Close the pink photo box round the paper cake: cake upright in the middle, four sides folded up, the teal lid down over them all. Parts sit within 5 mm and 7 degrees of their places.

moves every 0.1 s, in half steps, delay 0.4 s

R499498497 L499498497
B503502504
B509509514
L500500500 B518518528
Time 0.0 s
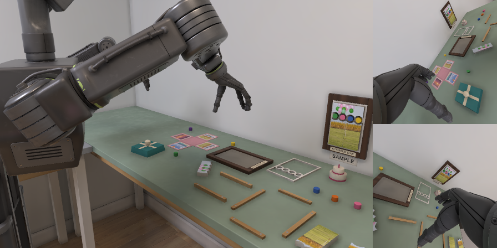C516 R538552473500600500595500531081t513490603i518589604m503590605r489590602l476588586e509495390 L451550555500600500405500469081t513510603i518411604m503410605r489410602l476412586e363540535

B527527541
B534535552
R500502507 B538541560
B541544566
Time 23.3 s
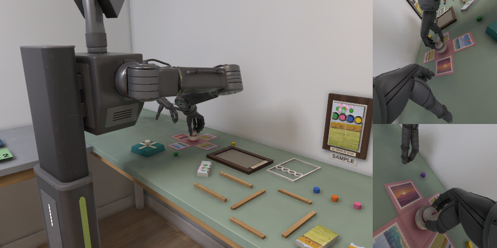C516 R510606581500600500549500587028t512518604i518560606m503558606r490552603l477554592e539535501 L476600614490599504405490529081t513510603i518411604m503410605r489410602l476412586e387547604

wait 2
R499496497
R499494497500498500500t499508499m501498499
R503494495
R506496492
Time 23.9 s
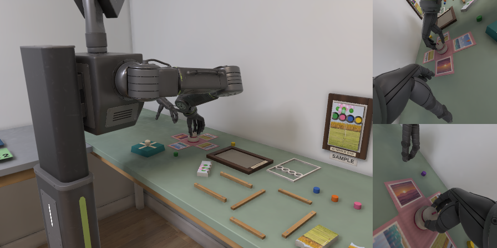C516 R511608581500600500549500587028t513518605i518560606m503558606r490552603l477554592e539536501 L476600614490599504405490529081t513510603i518411604m503410605r489410602l476412586e387547604

R506500492
R504504493
hold
Rt501508498
hold
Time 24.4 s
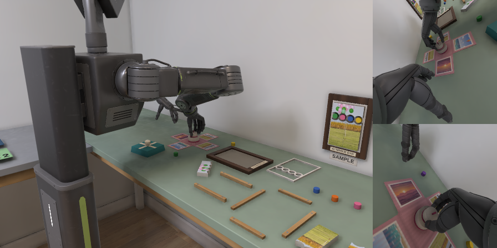C516 R511607580500600500548500588028t512518605i518560606m504558605r490552603l477554592e539536500 L476600614490599504405490529081t513510603i518411604m503410605r489410602l476412586e387547604

hold
hold
hold
hold
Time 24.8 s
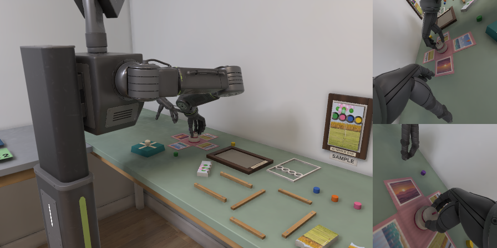C516 R512608580500600500548500588028t512518604i518560606m504558605r490552603l477554592e539536500 L476600614490599504405490529081t513510603i518411604m503410605r489410602l476412586e387547604

R501500496
R502500494t502507499
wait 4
Rt500504500i500497500m500499500
Rt499500500i500499500m500500501
Rt500499500i500501500m500501500r500501500l500501500
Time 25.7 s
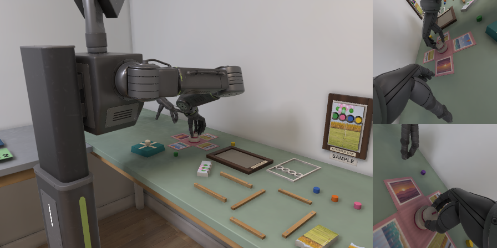C516 R512608580500600500548500588028t513518604i518560606m504558605r490552603l477554592e540536499 L476600614490599504405490529081t513510603i518411604m503410605r489410602l476412586e387547604

Rt500498500i500502500m500502500r500502500l500502500
Rt500498500i500502500m500503500r500503500l500503500
Rt500497500i500503500m500503500r500504500l500504500
Rt500493500i500508500m500509500r500509500l500512500
Rt500492500i500508500m500509500r500514500l500515500
Rt500494500r500511500
Rr500509499
Rl500502500
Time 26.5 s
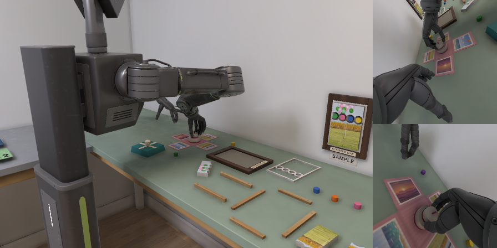C516 R512608580500600500548500588035t513515605i518563606m504562606r490556603l477558592e540536499 L476600614490599504405490529081t513510603i518411604m503410605r489410602l476412586e387547604

hold
R499488497r500501500
R499470497e502476501
R508450488500496500500
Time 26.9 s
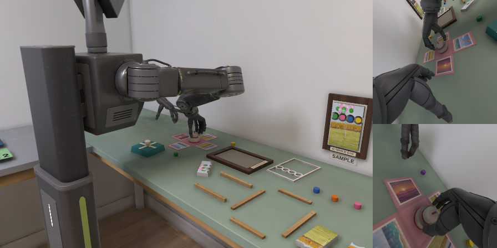C516 R512608580500600500548500588050t513508605i518570606m504570606r489569602l477572592e540536499 L476600614490599504405490529081t513510603i518411604m503410605r489410602l476412586e387547604

R520436470498488499500
R537442445496478499500
R556464419494466501500
R568486401493460503500e546466387
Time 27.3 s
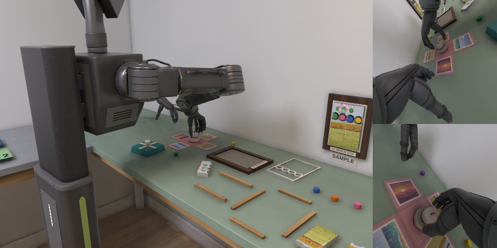C516 R512605580500600500548500588050t513507605i518570606m504570606r489571602l477573592e540535499 L476600614490599504405490529081t513510603i518411604m503410605r489410602l476412586e387548604

R574498393493454503500e540472378
R576504390492454502500
R574506388492452502500
R575508391492452502500
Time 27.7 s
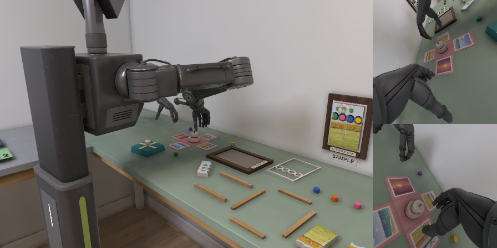C516 R518598571500600498536502593050t513507605i518570606m504570606r489571602l477573592e545528491 L476600614490599503405490529081t513510603i518411604m503410605r489410602l476412586e387548604

R570514398493452503500
R557524418494458501500e503510423
R537536448494466501500
R518538473496474499500
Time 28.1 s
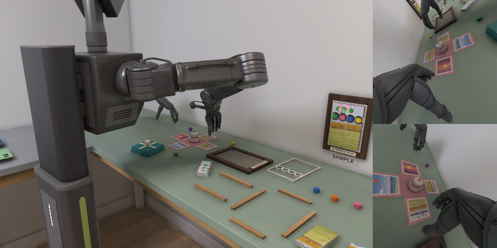C516 R530598554500600494511506599050t513507605i518570606m504570606r489571602l477573592e551524471 L476600614490599504405490529081t513510603i518411604m503410605r489410602l476412586e387547604

R505528489
hold
hold
R498500499500500500500
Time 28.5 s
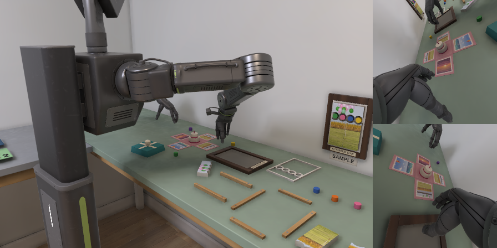C516 R539602542501600491489509599050t513507605i518570606m504570606r489571602l477573592e552524457 L476600614490599504405489529081t513510603i518411604m503410605r489410602l476412586e387547604

hold
hold
Lt504498501i500498499
Lt528480501i501489495m500493499r500498499
Lt548454491i503481490m500483496r499490496l498497498
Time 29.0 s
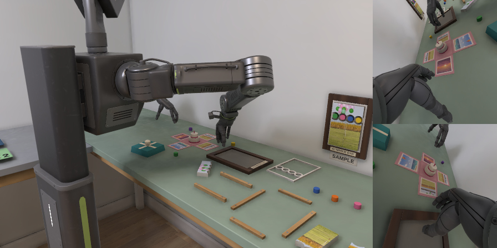C516 R539605541502599490484510598050t513507605i518570606m504570606r489571602l477573592e552526457 L476600614490599504405489529081t513510603i518411604m503410605r489410602l476412586e387547604

R499498497 Lt546432474i504472480m500468486r497480490l495492494
Lt515424461m500470483r497477486l492486488
Lt489442466m500483490r497479485l492487487
Lt480467481i501494494m500493494r498487489
Lt489490495i501499499m500499499l497497496
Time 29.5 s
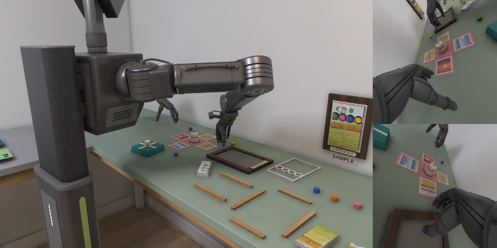C516 R539605541502599490485510598050t513507605i518570606m504570606r489571602l477573592e552526457 L476600614490599504405489529079t539494605i519402600m503403604r489407601l476412586e387547604

Lt496501504i502502502m500521512r500507505l499500500
Lt493509511i502512510m501567512r502546519l501518511
Lt486514513i502517512m501588479r505582499l509554508
Lt480516512i501521513m501568455r506578464l514568481
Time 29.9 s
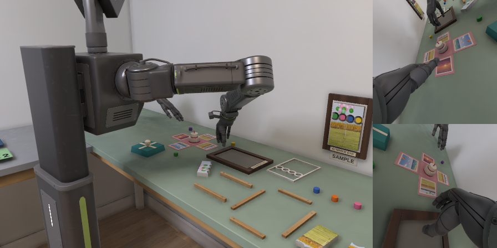C516 R539605541502599490485510598050t513507605i518570606m504570606r489571602l477573592e552526457 L476600614490599504405489529026t554418565i521384587m503375590r486381585l468399575e387547604

Lt484511506r505545451l511549460
Lt491506502
Lt497502499m500500494l503500482
Lt499502500m500500495r500500495l501499495
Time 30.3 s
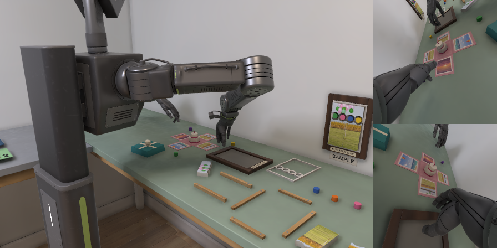C516 R539605541502599490485510598050t513507605i518570606m504570606r489571602l477573592e552526457 L476600614490599504405489529000t543423574i524393594m504438601r486424601l470420587e387547604

Rt504502500i500503499m500501500 Lm500499496r500500496
Rt526516499i501512498m500510501r500504500l500501500 Lt500501500r500500498l500500499
Rt543536488i502530491m500529499r499517499l498507498 Lr500500499
Rt542554473i504539483m500545490r497534493l494516493
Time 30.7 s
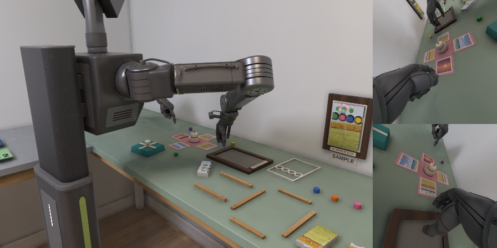C516 R539605541502599490485510598050t513507605i518570606m504570606r489571602l477573592e552526457 L476600614490599504405489529000t528433580i524407602m504467558r491469553l481469548e387547604

Rt517561462i503534482m500545481r497539486l492522487
Rt494549466i502519487m500530482r497529485l493521485
Rt486529480i501508493l495516485
Rt492511493i501501498m500503497
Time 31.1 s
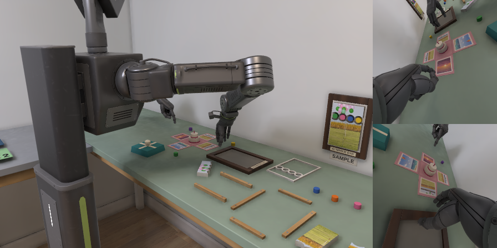C516 R539605541502599490485510598049t537520604i519583604m504581607r489576602l476574592e552526457 L476600614490599504405489529000t527434579i524407602m504466554r491469550l481468546e387547604

Rt495499504i501495505m500479514r500493505l499503497
Rt493490512i502485512m500432514r503455515l502481512
Rt486485514i502481514m501410481r505420493l509444511
Rt481483513m501431451r505426460l514430483
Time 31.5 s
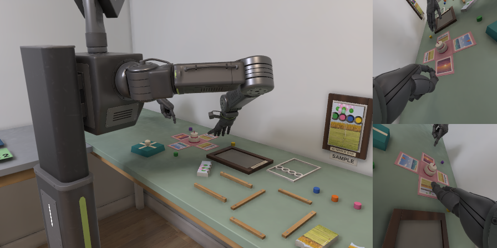C516 R539605541502599490485510598026t553583564i522616586m504627588r486615588l468599576e552526457 L476600614490599504405489529000t528434579i524407602m504466554r492469550l481468546e387547604

Ri501491505r503458452l511450462
Rt491495501i500493503l507480465
Rt496498499m500501494l503499482
Rm500500498r500500495l501501494
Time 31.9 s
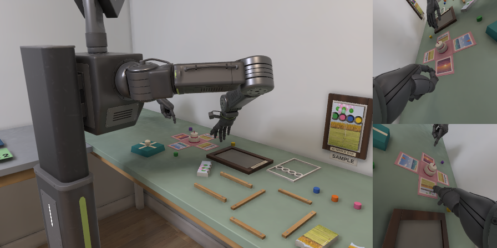C516 R539605541502599490485510598000t543577574i524604596m504563602r489573601l470581586e552526457 L476600614490599504405489529000t528434579i524407602m504466554r492469550l481468546e387547604

R491502506r500501496
R480506520
R461512541
R441518564
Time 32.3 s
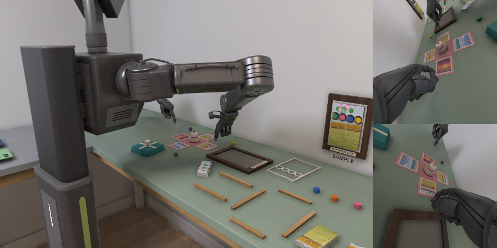C516 R539605541502599490485510598000t528567580i524593602m504534555r492531554l481530549e552526457 L476600614490599504405489529000t528434579i524407602m504466554r492469550l481468546e387547604

R429524578
R427528581e486520604
R435528569
R448522552
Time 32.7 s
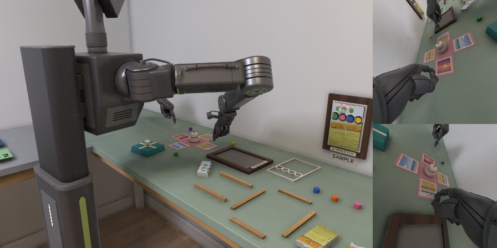C516 R537606544502599490485510598000t527566579i524592602m504534554r492532550l482531546e552526460 L476600614490599504405489529000t528434579i524407602m504466554r492469550l481468546e387547604

R465514534
hold
hold
hold
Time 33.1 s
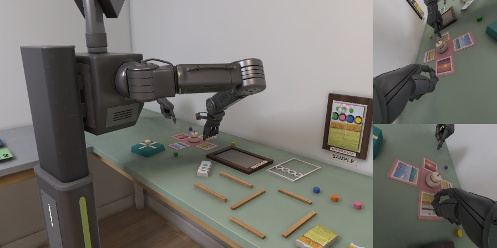C516 R526610556502599489484511598000t527566579i524592602m504534554r492532550l482531546e550529475 L476600614490599504405489529000t528434579i524407602m504466554r492469550l481468546e387547604

R498500499
hold
hold
R497498501
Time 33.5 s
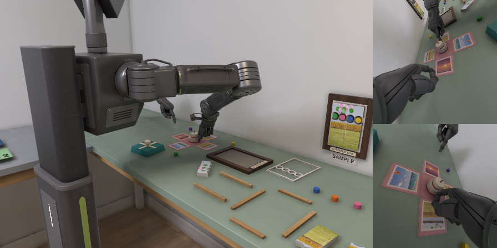C516 R522612560502599490485510598000t527566579i524592602m504534554r492532550l482531546e549531480 L476600614490599504405490529000t528434579i524407602m504466554r492469550l481468546e387547604

R496498502
R495498504
R493500503
R493500503
hold
R497498501
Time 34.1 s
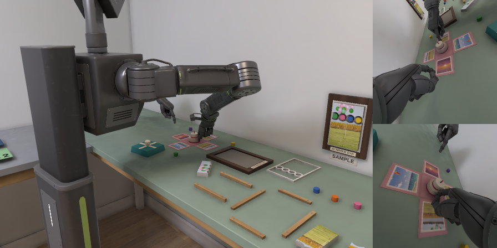C516 R522612561502599490485510598000t527566579i524592602m505534554r492532550l482531546e549531481 L476600614490599504405489529000t528434579i524407602m504466554r492469550l481468546e387548604

hold
R506496492
R514494478
R534490456
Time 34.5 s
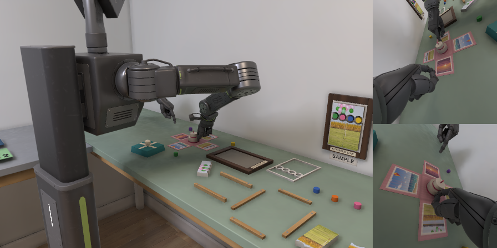C516 R521612562502599490484510598000t527566579i524592602m504534554r492532550l482531546e548531482 L476600614490599504405489529000t528434579i524407602m504466554r492469550l481468546e387548604

R554488433
R571488415e520482412
R575490408e514480406 Le504498501
R566490419
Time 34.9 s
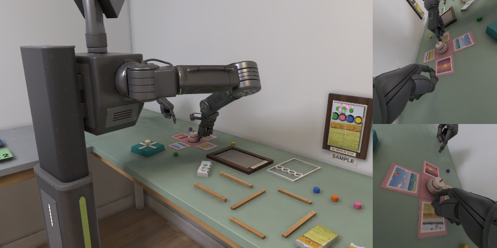C516 R522612560502599490485510598000t527566579i524592602m504534554r492532550l482531546e549531481 L476600614490599504405490529000t528434579i524407602m504466554r492469550l481468546e387548604

R550494435
R531494461
R516498479
hold
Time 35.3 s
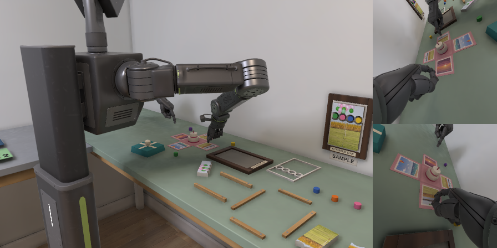C516 R533610548502600490485510598000t527566579i524592602m504534554r492532550l482531546e551529468 L476600614490599504405490529000t528434579i524407602m504466554r492469550l481468546e387547604

hold
hold
hold
R498504499 L499510497
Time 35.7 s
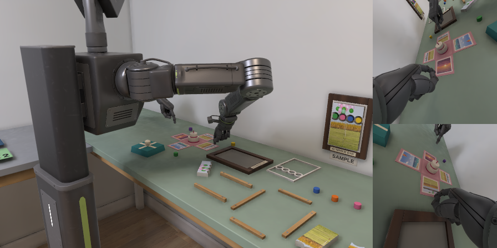C516 R538610542502600490484510598000t527566579i524592602m504534554r492532550l482531546e552528459 L476600614490599504405489529000t528434579i524407602m504466554r492469550l481468546e387547604

R497512501 L499526497
R497520501 L501550496
R497522501 L502566494
R497520501 L502568494
R497518501 L502558494
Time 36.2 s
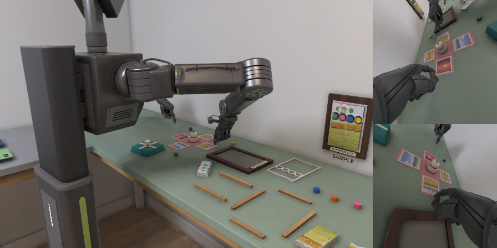C516 R538610541502599490485510598000t527566579i524592602m505534554r492532550l482531546e552528459 L476601614490599504405489529000t528434579i524407602m504466554r492469550l481468546e387547604

R498514499 L501540496
R498510499 L499524497
L498512499
hold
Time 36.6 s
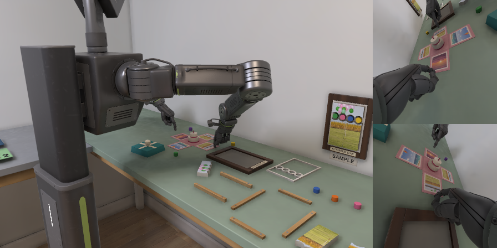C516 R538613542502599490484510598000t527566579i524592602m504534554r492532550l482531546e552529460 L476611614490599503405489529000t528434579i524407602m504466554r492469550l481468546e388551603

Li500499500
hold
Li500499499
hold
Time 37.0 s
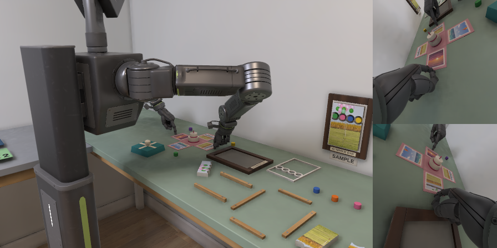C516 R538615542502599490485510598000t527566579i524592602m504534554r492532550l482531546e552530461 L476615613490599504405489529000t528434579i524407602m504466554r492469550l481468546e389553603

hold
Li500501500
L501500498i500502500
Li500502501
Li500502501
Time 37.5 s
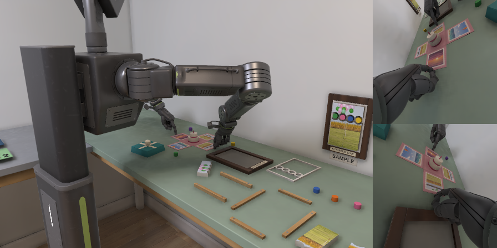C516 R538615542502599490485510598000t527566579i524592602m505534554r492532550l482531546e552531461 L476615613490599504405490529000t528434579i524406601m504466554r492469550l481468546e389553603

L499500497
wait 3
R495500504 L502500494i500502501
R491500506 L505500489
R491500506
R493498503 L503500492
R494496501 L502498494i502499499
R497494501i501502499 L501494496i502498499
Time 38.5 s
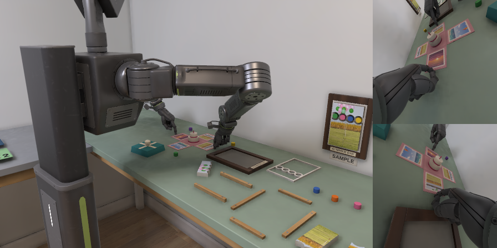C516 R538615542502599490485510598000t527566579i524592602m505534554r492532550l482531546e552531461 L477615613490599503405490529000t528434579i524408602m504466554r492469550l481468546e389554603

R497494501i501503499 Li503497499
Li502496499
hold
Ri502505498 Li502495498
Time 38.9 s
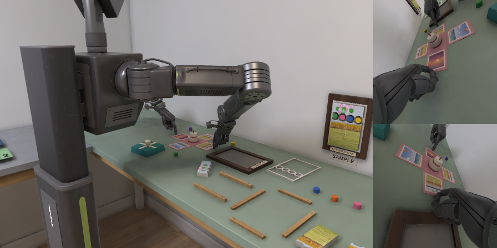C516 R537615543502599490485510598000t527566579i523590603m505534554r492532550l482531546e552531462 L477615612491599503405490529000t528434579i523411603m504466554r492469550l481468546e390554603

Ri502506498 Li502494498
hold
R498496499i503507497 L501496498i502493497
R498490499i503507497 L501490498
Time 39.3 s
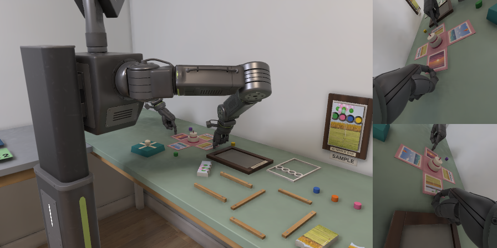C516 R537614543502599490485510598000t527566579i523589603m504534554r492532550l482531546e552530462 L477614612490599504405489529000t528434579i524411603m504466554r492469550l481468546e390553603

R497480501 L502480497i502493497
R495468504i503508497 L502468494i502492497
R492458504 L504458491
R489454509i503509496e499474504 L508454488i502491497
R488454511 L510454485i503491496
R487462513 L510460485i503490496
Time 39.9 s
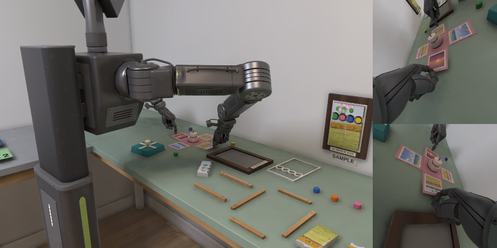C516 R537613543502599490485510598000t527566579i524590603m504534554r492532550l482531546e552530461 L477613612490599504405489529000t528434579i524411603m504466554r492469550l481468546e390553603

R489472509i503509496 L509472487
R492488504i503509496 L504488493i503490495
R499504497 L500504500i503490495
R506520492 L494518506
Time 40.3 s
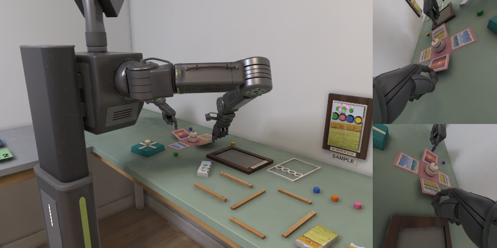C516 R536607544502599490485510598000t527566579i524591603m504534554r492532550l482531546e552526461 L478607611490599504405489529000t528434579i523410603m504466554r492469550l481468546e389550604

R508530488 L492530509i503491496
R508532488 L489534509i503490496
R508530488 L489532509
R510524485 L488522511i503491496
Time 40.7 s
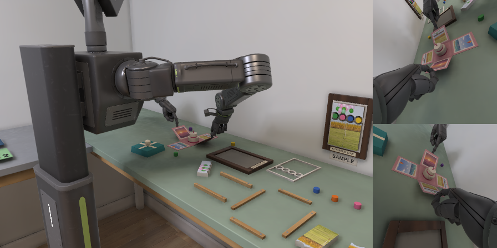C516 R535604545502600490485510598000t527566579i524592602m505534554r492532550l482531546e552525461 L479604610490599504405490529000t528434579i524408602m504466554r492469550l481468546e390549604

R514516483 L487516513
R510520485 L489520509i502493496
R506526492 L495526504
R499522497i501504498 L497524501i500496498
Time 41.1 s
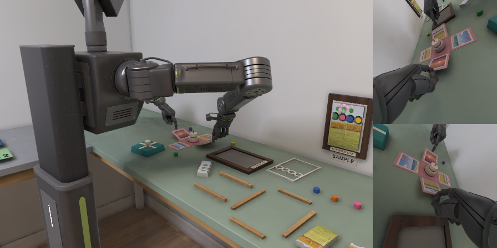C516 R537608543502599490485510598000t527566579i524592602m504534554r492532550l482531546e552527460 L477608612490599504405490529000t528434579i524407602m504466554r492469550l481468546e389551603

R498514499i500501500 Li500498499
Ri500502499
Ri500502499 Li500499500
Ri500501500 Li501500500
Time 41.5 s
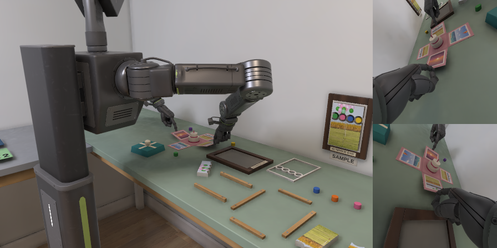C516 R539612541502599490485510598000t527566579i526598599m504534554r492532550l482531546e552529459 L476612614490599503405490529000t528434579i526401599m504466554r492469550l481468546e388552603

Ri499500500 Li500501501
Ri500499500 Li500502501
Ri500498500 Li500502501
R498498499i499496501 Li499505502
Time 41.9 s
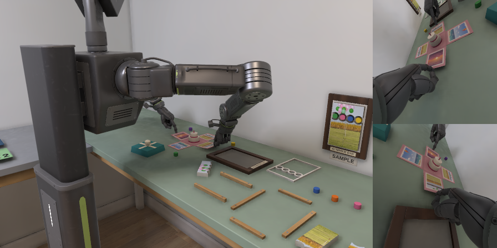C516 R539614541502599490485510598000t527566579i525598600m504534554r492532550l482531546e552530459 L476614614490599504405489529000t528434579i525401599m504466554r492469550l481468546e389553603

R496498499i499496502
hold
hold
Li500501500
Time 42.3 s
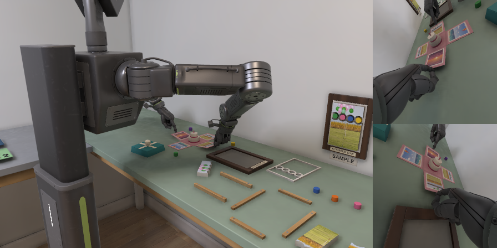C516 R539614541502599490485510598000t527566579i525596600m504534554r492532550l482531546e552530459 L476614614490599504405489529000t528434579i525403600m504466554r492469550l481468546e389553603

hold
hold
R499496502 L502494497
R499494504 L505492496
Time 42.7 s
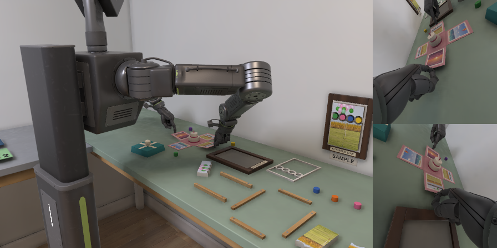C516 R538613541502599490485510598000t527566579i524593602m504534554r492532550l482531546e552530460 L476614614490599504405489529000t528434579i524408602m504466554r492469550l481468546e389553603

R496494509 L508492491
R492498512 L511494488
R492498509
L506498492
Ri501501499
hold
